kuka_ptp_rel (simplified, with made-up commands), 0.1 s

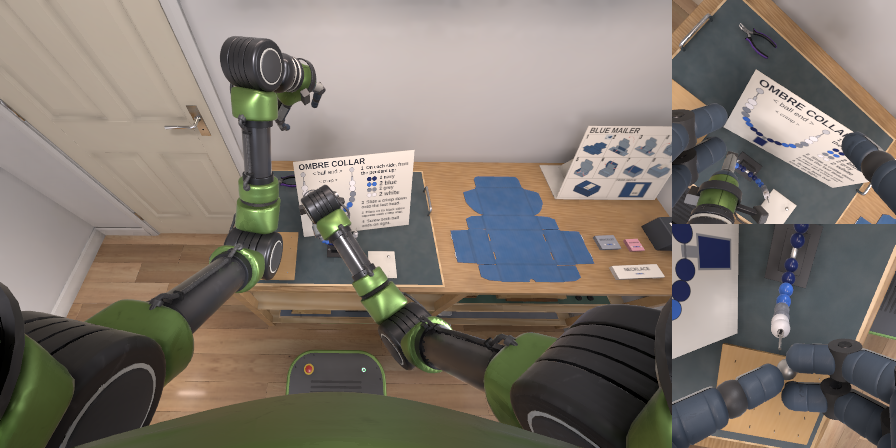R joints -34 14 93 -10 -68 -164, 532 65 1004, 0 0 -100, -94 -33 0, 0, tips 0 -9 129, 12 10 131, -12 5 129. L joints -11 37 113 20 -97 141, 666 97 1328, 41 7 -91, 56 -81 18, 72, tips 0 45 145, 12 -43 147, -12 -44 146. Torso joints 780. Base. Camera 102 2 1769, 50 0 -87, 1 -100 0

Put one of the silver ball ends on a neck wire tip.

L: GRIP(71.7)
